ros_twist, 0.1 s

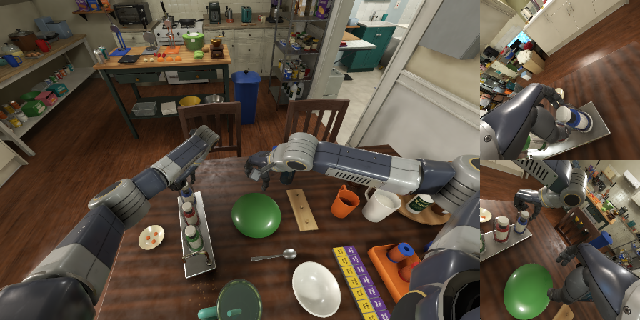R 498 -89 289, 0 0 -100, 86 50 0, 56, tips 16 11 125, 24 83 126, 6 82 126, -10 40 66, -22 39 59. L 580 184 183, 0 0 -100, 31 -95 0, 45, tips 15 -17 124, 23 -77 126, 6 -76 125, -10 -40 66, -21 -39 59. Base. Camera 116 -7 776, 70 -5 -71, -7 -100 0

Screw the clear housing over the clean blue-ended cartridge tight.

right_twist: {linear: {x: 0.000, y: 0.000, z: 0.000}, angular: {x: 0.00, y: 0.00, z: 0.00}}
right_gripper: {position: 0.056}
right_thumb: {thumb_x: 0.000, thumb_y: 0.000, thumb_z: 0.000}
right_index: {index_x: 0.000, index_y: 0.000, index_z: 0.000}
right_middle: {middle_x: 0.000, middle_y: 0.000, middle_z: 0.000}
right_ring: {ring_x: 0.000, ring_y: 0.000, ring_z: 0.000}
right_little: {little_x: 0.000, little_y: 0.000, little_z: 0.000}
left_twist: {linear: {x: -0.009, y: 0.000, z: 0.003}, angular: {x: 0.01, y: -0.02, z: 0.03}}
left_gripper: {position: 0.045}
left_thumb: {thumb_x: 0.000, thumb_y: 0.000, thumb_z: 0.000}
left_index: {index_x: 0.000, index_y: 0.000, index_z: 0.000}
left_middle: {middle_x: 0.000, middle_y: 0.000, middle_z: 0.000}
left_ring: {ring_x: 0.000, ring_y: 0.000, ring_z: 0.000}
left_little: {little_x: 0.000, little_y: 0.000, little_z: 0.000}
cmd_vel: {linear: {x: 0.000, y: 0.000}, angular: {z: 0.00}}
